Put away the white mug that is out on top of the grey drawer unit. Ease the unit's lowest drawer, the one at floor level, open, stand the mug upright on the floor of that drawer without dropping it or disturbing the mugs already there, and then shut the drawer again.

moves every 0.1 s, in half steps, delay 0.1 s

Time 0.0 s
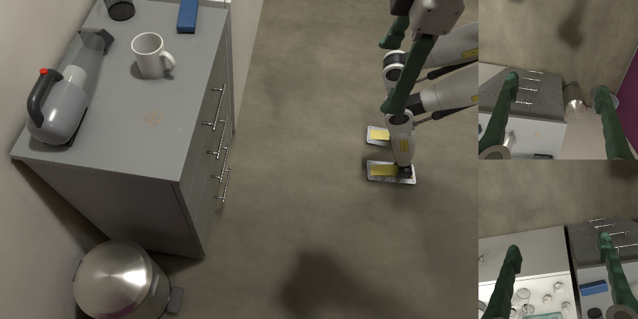C561 R559620486500600500483500401124e602522546 L564608352500600500483500401124e636518335

hold
R500502500 L500502500
R500510500e497510502 L500510500e498514497
R500520500e494522502 L500520500e495526494
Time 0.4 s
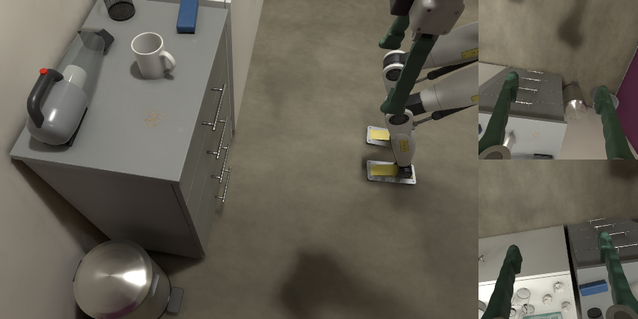C561 R559620486500600500483500401124e602523546 L564608352500600500483500401124e636519335

R500530500e491532505 L500530500e495536494
R497538500e489540506 L497536500e495542494
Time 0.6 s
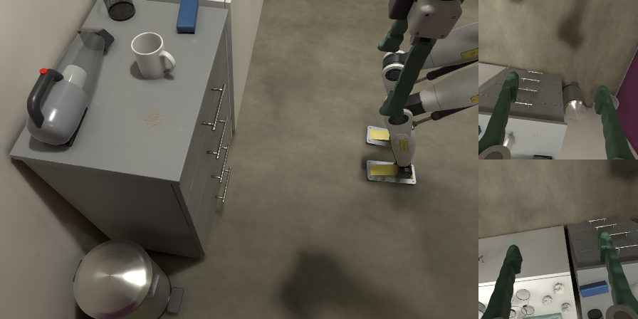C561 R559623486500600500483500401124e601526546 L564611352500600500483500401124e635523334

R500546500e483550508 L498544501e494550492
R500552500e479556509 L500552500e491554489
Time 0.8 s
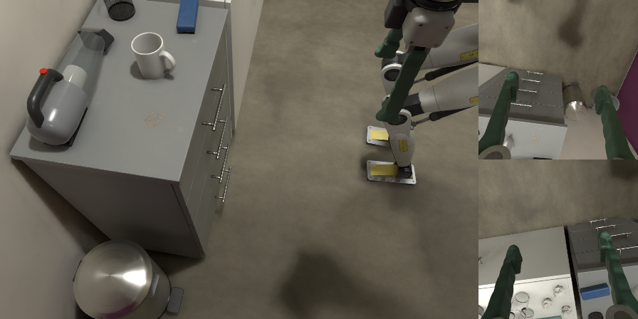C561 R558628486500600500483500401124e599532547 L564615351500600500483500401124e635528333

R500550500e479554509 L500552500e493552491
R497544500e483550508 L499544498e494548495
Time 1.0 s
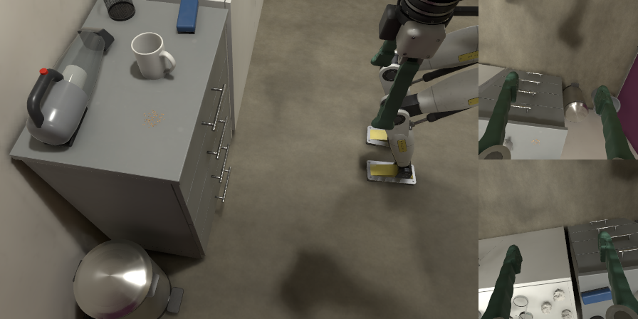C561 R559634486500600500483500401124e597538548 L564621352500600500483500401124e634534332

R500540500499500498500e485550507 L500540500499500498500e493546498
R500544500e481554508 L501544502e495550496
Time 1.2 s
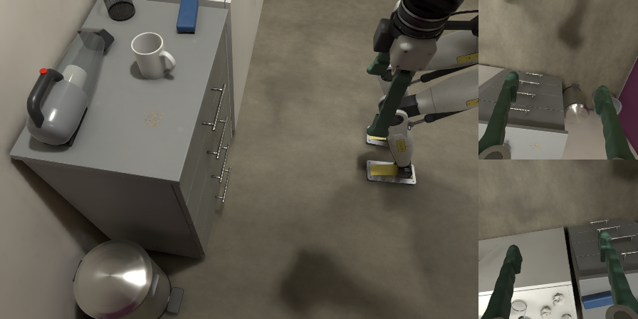C561 R558638486500600500483500401124e595543549 L564626351500600500483500401124e633539331

R498544501e481554508 L498544501e498548497
R498544501e481554508 L497544500e498548497
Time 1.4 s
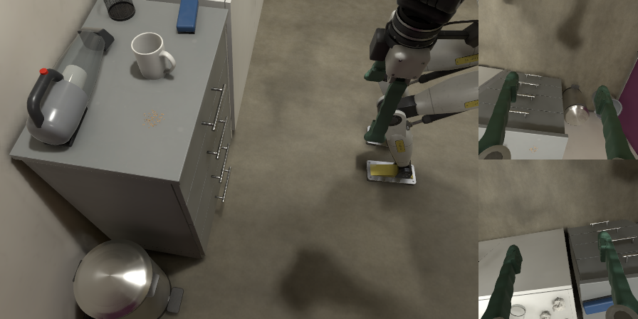C561 R558643486501600500483500401124e593549550 L564631352501600500483500401124e633545331

R500540500e482552506 L499540498e499548498
R502544499e481556505 L500542500e499550498
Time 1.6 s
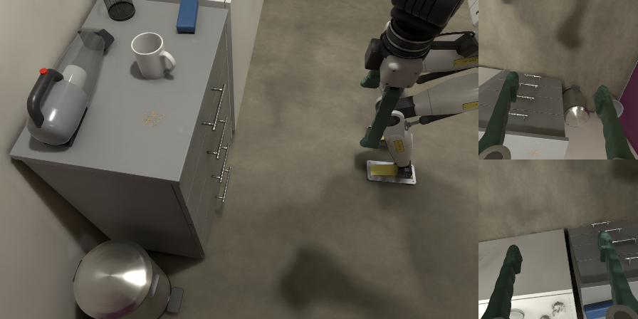C561 R558647486501600500483500401124e591555551 L563635352501600500483500401124e633550331

R500544500e479558506 L500544500e498552497
R500544500e479558506 L500544500e499550498
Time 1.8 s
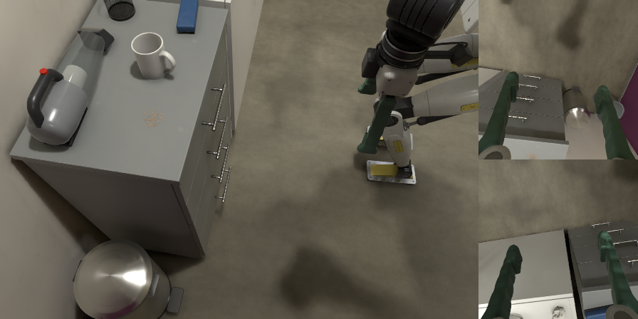C561 R558652486501600500483500401124e589561552 L563640352501600500483500401124e632555330

R500542500e479558506 L500544500e499550498
R500540500e481556505 L500540500e499550498
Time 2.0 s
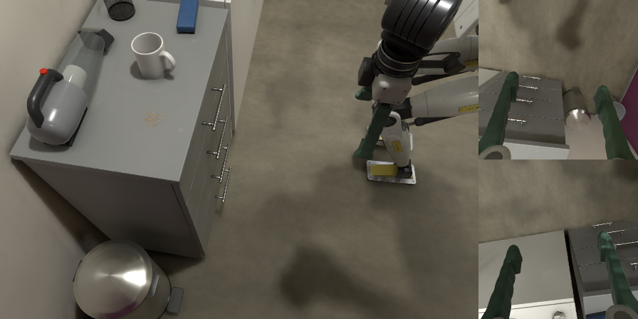C561 R558657486501600499483500401124e587567553 L563645352501600500483500401124e632561330

R500542500e481556505 L500540500e499550498
R500544500e480558503 L500542500e499550498
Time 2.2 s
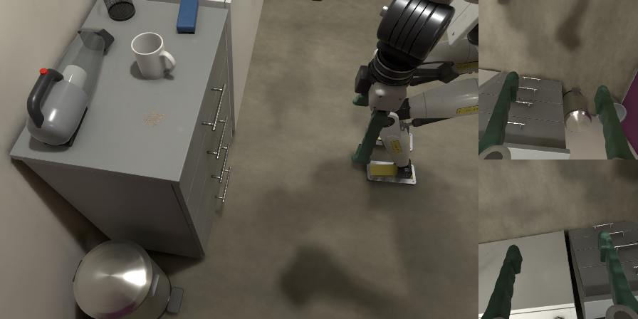C561 R558661486501600499483500401124e585573554 L563649352501600499483500401124e632566330

R500544500e478558504 L500544500e499552498
R500540500e480558503 L500542500e500550500
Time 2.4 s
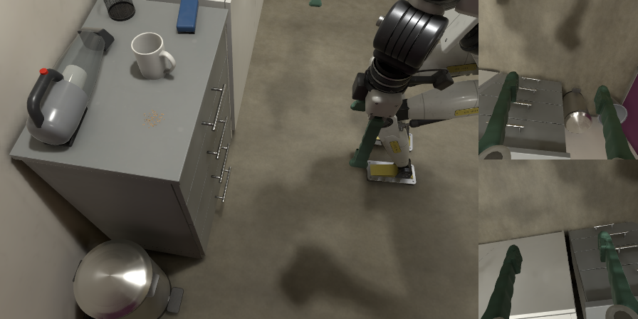C561 R558666486501600499483500401124e582579554 L563653352501600499483500401124e632572330

R500540500e480558503 L501542502e500550500
R500544503e480556503 L501542502e500550500
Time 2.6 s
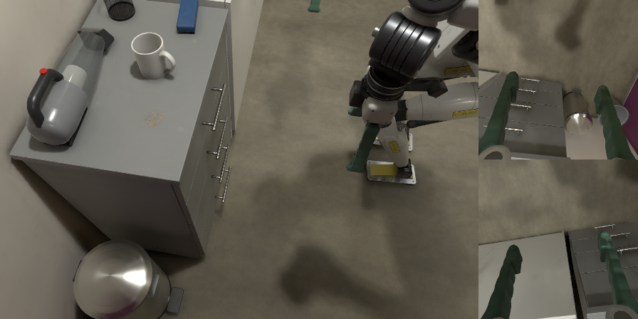C561 R558670486501600499483500401124e580585555 L563658352501600500483500401124e632577330

R497548502502500499500e481554502 L500540500e501546502
R493550501500500497500e482554499 L500538500e505544504
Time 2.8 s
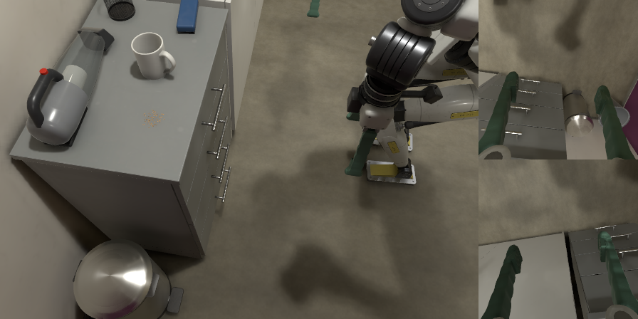C561 R558675487501600500483500401124e578591555 L564663352501600500483500401124e632582330

R492552499e481554502 L502540499500500500500e505544504
R491550502500500497500e484550502 L502540499e505542504
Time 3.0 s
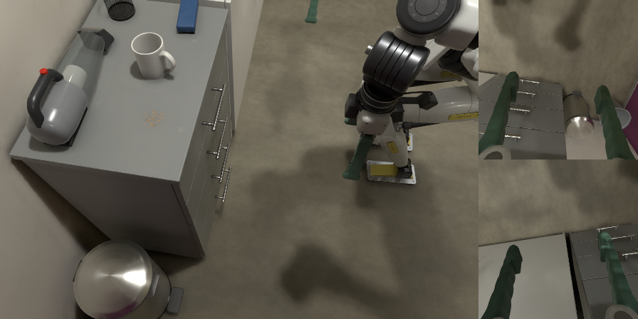C561 R557681487502600500483500401124e576597556 L564667352500600500483500401124e633587330

R493540501500500497500e488542501 L502532499e506538505
R496528501e491532502 L502522499500500500500e505530506
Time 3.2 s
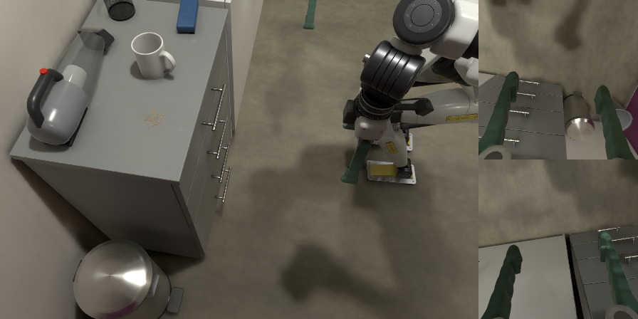C561 R556686487503600500483500401124e575602556 L564671352500600500483500401124e633591331

R498516501 L501514502e504518502
L501506502e502506499
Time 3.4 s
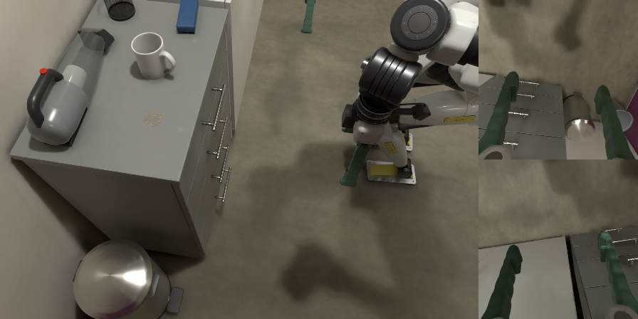C561 R556688487503600500483500401124e574604556 L564673351500600500483500401124e634593331

Le502500499
hold
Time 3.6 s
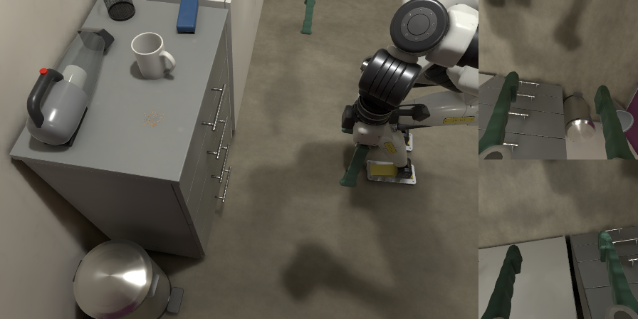C561 R556688487503600500483500401124e574604556 L564673352500600500483500401124e634593331

hold
hold
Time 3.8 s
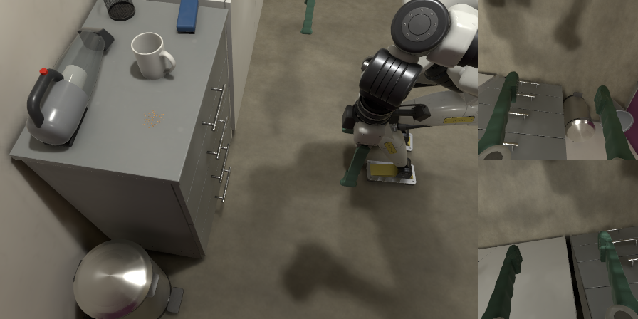C561 R556688487503600500483500401124e574604556 L564673352500600500483500401124e634593331

L493520498502506506500e511508494
L486542498503512510500e520516490
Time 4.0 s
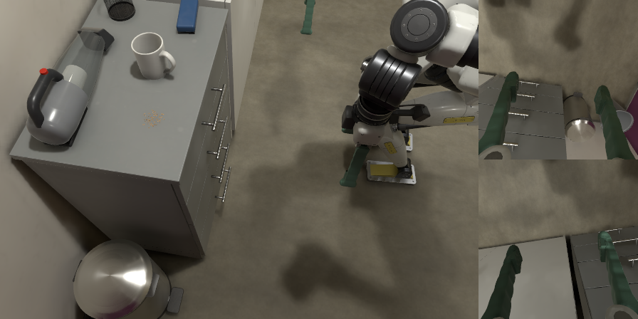C561 R556689487503600500483500401124e574604556 L564673352500600500483500401124e634594331

L479562499504520515500e523522484
L474576500506524518500e522540470
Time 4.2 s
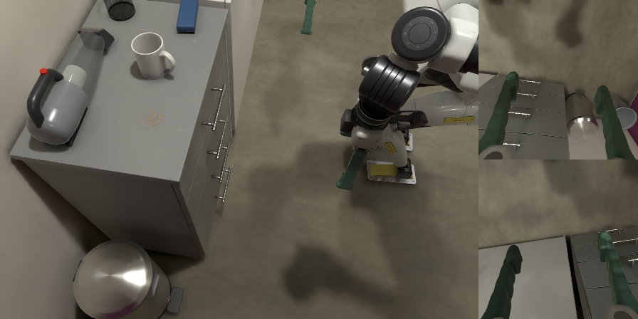C561 R556689487503600500483500401124e574604556 L562679351496600501477500403124e636596329

L470588503504526522500e513564455
L466598506503526523500e502578450
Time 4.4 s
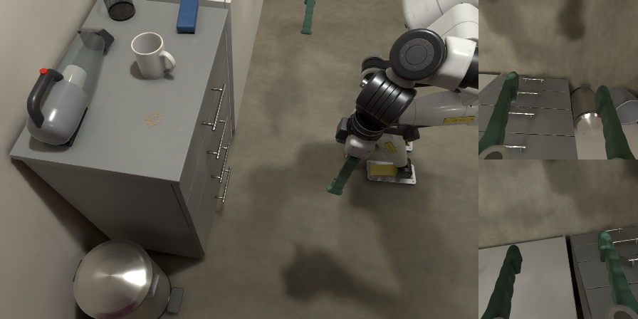C561 R556688487503600500483500401124e574604556 L559687351489599504468501405124e638602325

L463602508500528523500
L463602511499526521500
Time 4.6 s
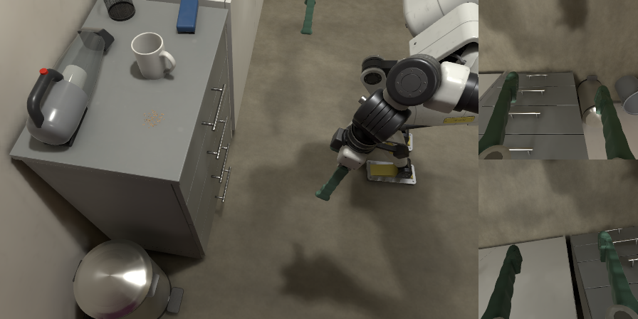C561 R556689487503600500483500401124e574604556 L555698352482598507459499409124e637611320

L464600515496524521500
L463600518496524521500
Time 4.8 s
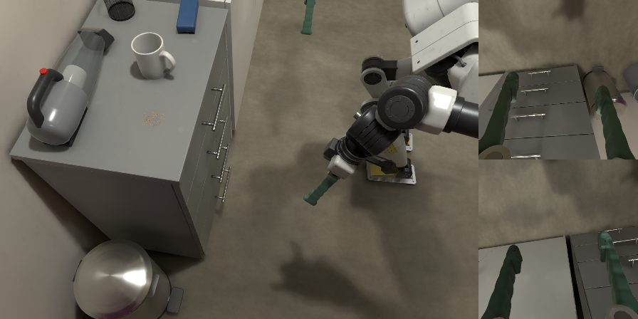C561 R556689487503600500483500401124e574604556 L551709353475596508451495413124e635618316

L463598521496524521500
L463598524493522521500
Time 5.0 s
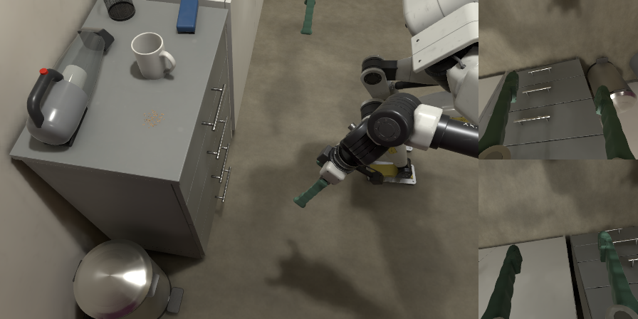C561 R556689487503600500483500401124e574604556 L548720356469595510444490418124e632624314

L464598528490520520500
L465598533489520519500
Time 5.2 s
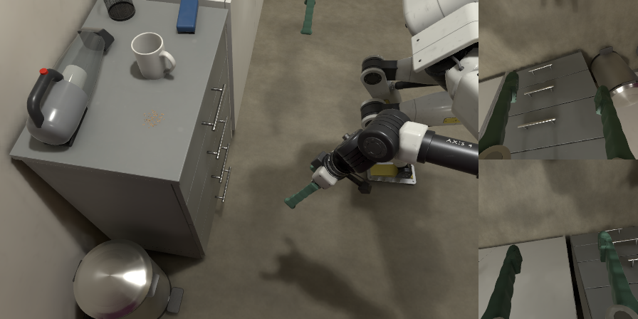C561 R556689487503600500483500401124e574604556 L544730359463592510438484423124e627630312

L466596534486518518500
L465594537485518519460
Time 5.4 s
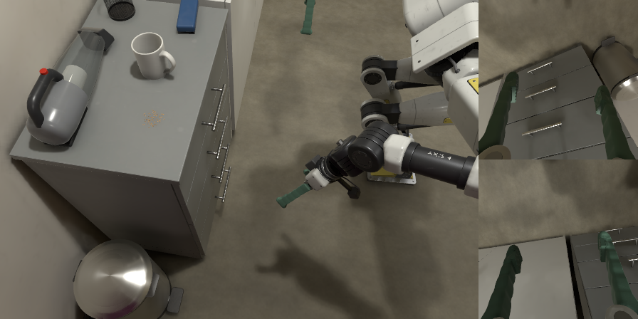C561 R556689487503600500483500401124e574604556 L540740362458590510434477429124e621638310

L466592541483516518460
L466592544481516515460
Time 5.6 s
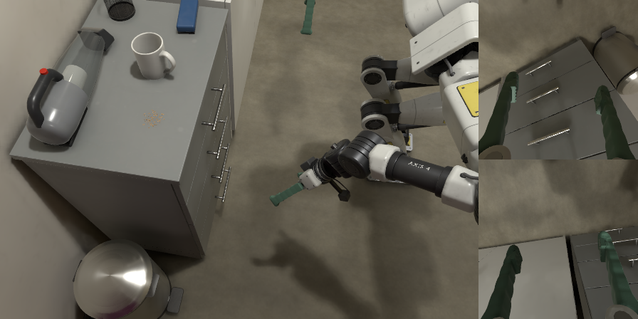C561 R556689487503600500483500401124e574604556 L536750367452588508431468434124e614648310

L466590547480514513460
L465588550477514513460
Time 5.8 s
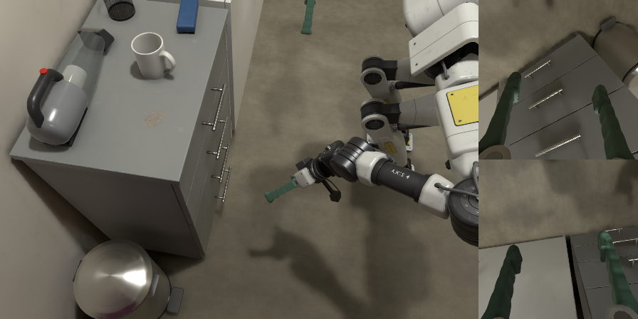C561 R556689487503600500483500401124e574604556 L532760372448585505430461441103e608660311

L466588551476514511460
L466586554475512510460e452624540
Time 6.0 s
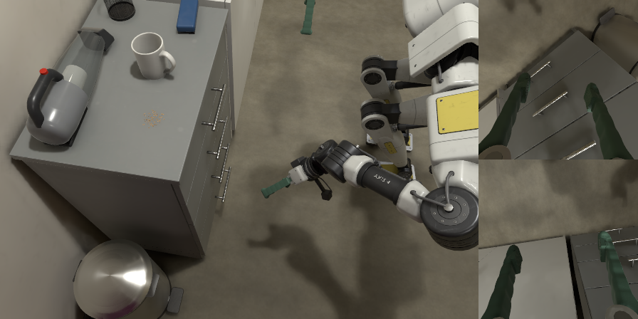C561 R556689487503600500483500401124e574604556 L529769377445583500429453448075e603674314

L467586556473512508472e455620550
L464582558474512505500e457614559
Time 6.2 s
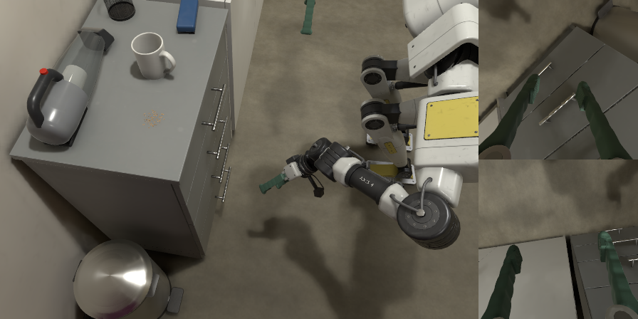C561 R556689487503600500483500401124e574604556 L525778383442581495428446456046e598686319

L468582560474514502500e459602565
L467582561475516504500e454586568
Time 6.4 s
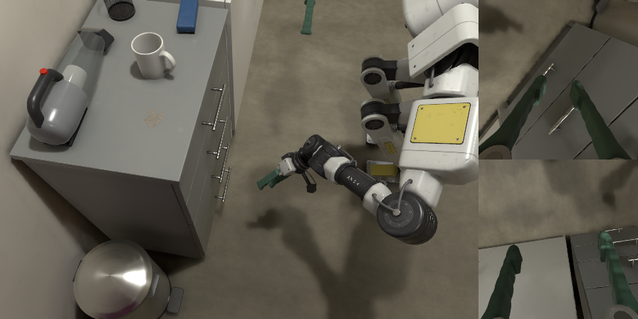C561 R556689487503600500483500401124e574604556 L522787389441580491427441465040e594697326

L467582561475520504500e445570573
L468580563476522506500
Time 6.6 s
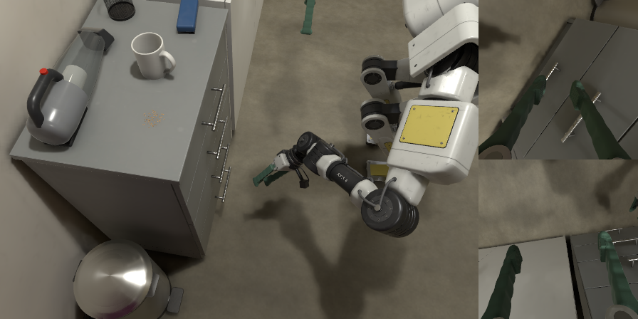C561 R556689487503600500483500401124e574604556 L519796396439578487426438475040e588705334

L468576563479524509500
L469570557480528510500
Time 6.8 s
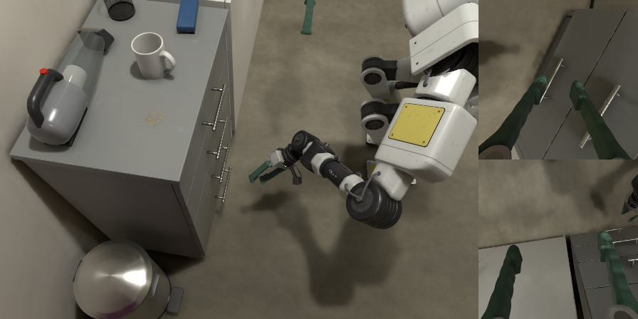C561 R556689487503600500483500401124e574604556 L515804403436576486425435486040e582710343

L474558548484528512500
L479546539489524511500
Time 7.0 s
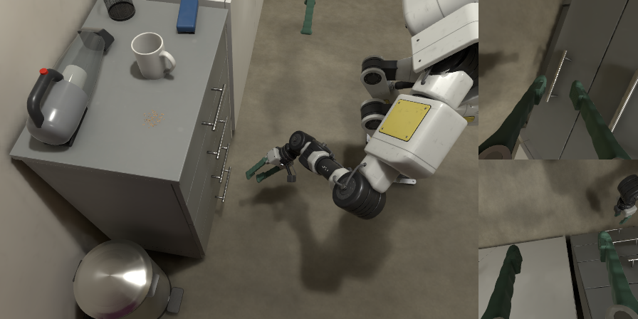C561 R556689487503600500483500401124e574604556 L512812409432572487427431499040e576713350

L485534529493518508500
L490524520494512505500
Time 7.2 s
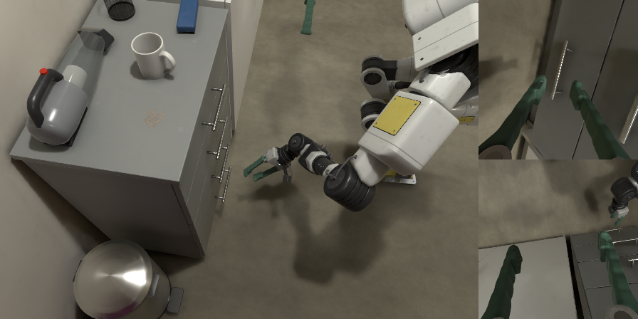C561 R556689487503600500483500401124e574604556 L510816413428569490430429507040e574715355

L495512509497506502500
hold
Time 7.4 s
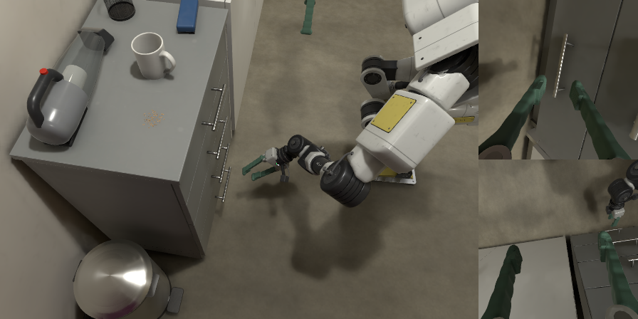C561 R556689487503600500483500401124e574604556 L509818414427568492432428511040e573716357

L500500500
hold
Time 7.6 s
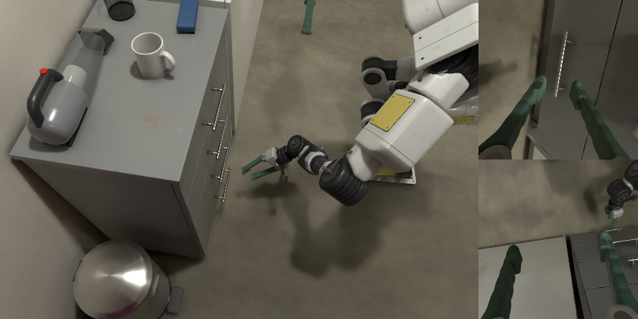C561 R556689487503600500483500401124e574604556 L509818415427568492432428511040e573716357

L497502500500500500492
L485512497
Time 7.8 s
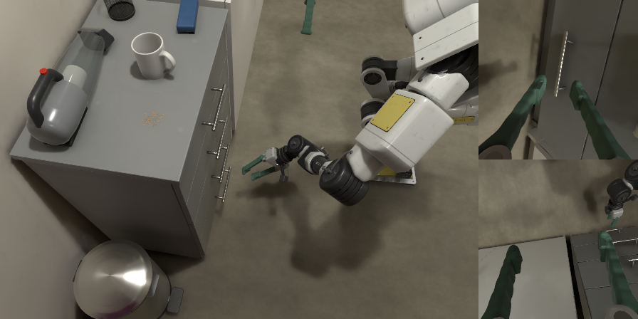C561 R556689487503600500483500401124e574604556 L509819415427568492432428511040e573716357

L468526495e497508515
L451538495e494514525
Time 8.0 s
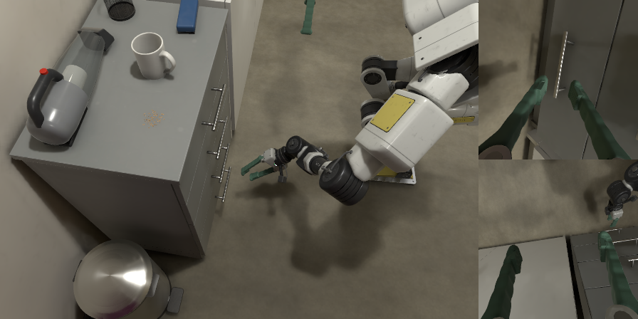C561 R556689487503600500483500401124e574604556 L506821414427568492432428511032e573717358

L444544496e494518535
L445544494
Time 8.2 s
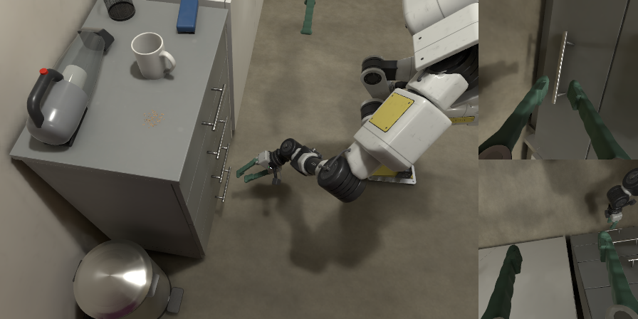C561 R556689487503600500483500401124e574604556 L500826414427568492432428511032e572719362

L451538495
L461532495
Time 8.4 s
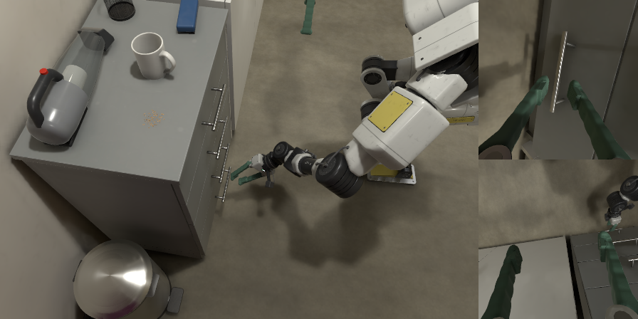C561 R556689487503600500483500401124e574604556 L494830413427568492432428511032e572721366

L469526496
L472524496
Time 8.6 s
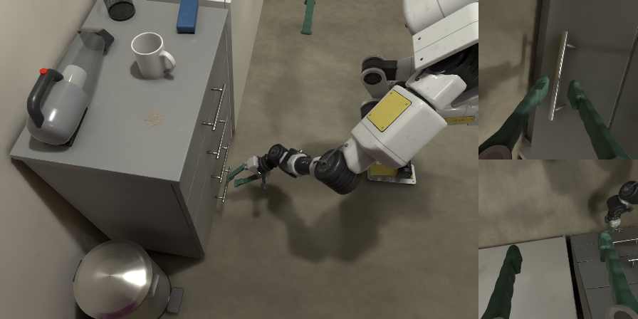C561 R556689487503600500483500401124e574604556 L491833413427568492432428511032e572723369

L473524498
L475522497
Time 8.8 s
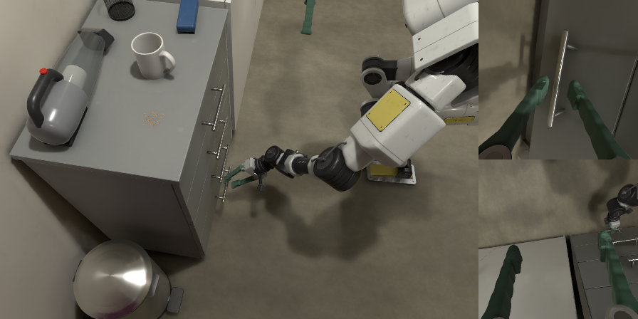C561 R556689487503600500483500401124e574604556 L488836412427568492432428511032e572725372

L479518499
L488512497
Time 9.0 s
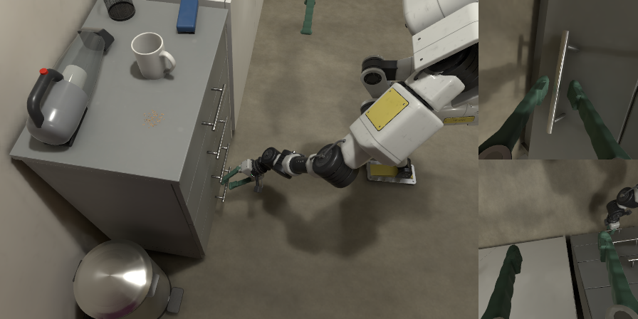C561 R556689487503600500483500401124e574604556 L485838412427568492432428511032e572726375

hold
L502500499
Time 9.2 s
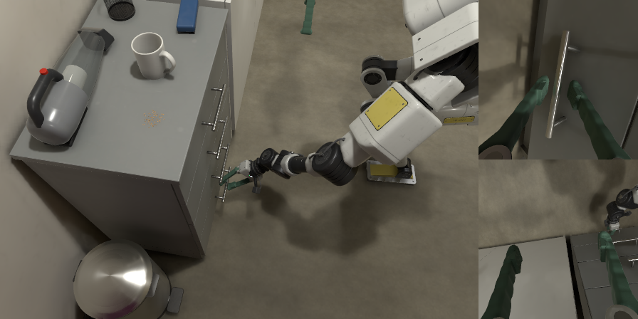C561 R556689487503600500483500401124e574604556 L485838412427568492432428511032e572726376

L502500499500500500468
L500500500
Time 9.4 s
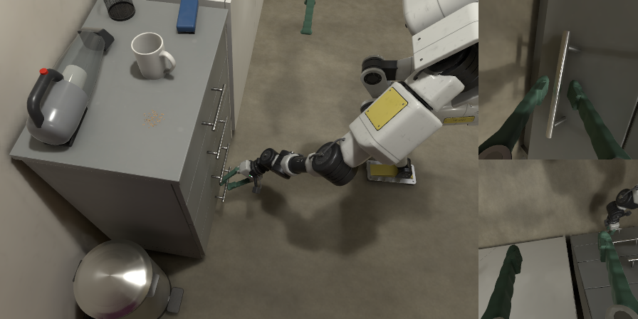C561 R556689487503600500483500401124e574604556 L485838412427568492432428511032e572726376

hold
hold
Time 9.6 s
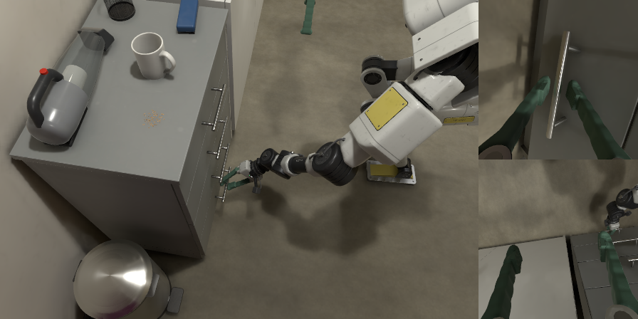C561 R556689487503600500483500401124e574604556 L485838412427568492432428511016e572726376

hold
L497498500
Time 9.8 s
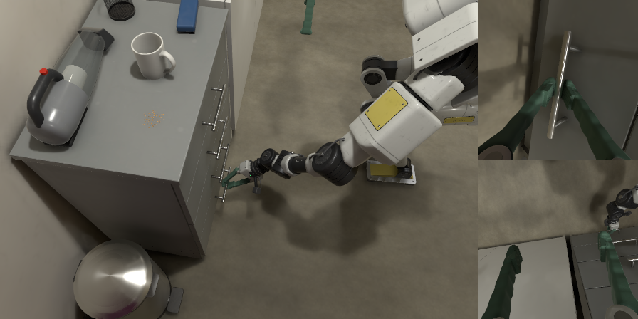C561 R556689487503600500483500401124e574604556 L485839412427568492432428511010e572726376

hold
hold
